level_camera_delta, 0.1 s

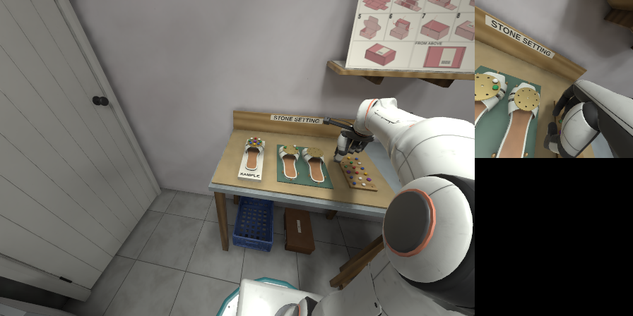R 439 447 542, -1 100 1, 54 0 84, 6, tips 24 46 155, 25 86 157, 9 62 105, -14 57 93, -31 56 83. Base. Camera 1364, 0 64 77, 100 0 0

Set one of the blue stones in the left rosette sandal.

R539516467499501499499t500500500i500500500m500500500r500500500l501499501 B500500500
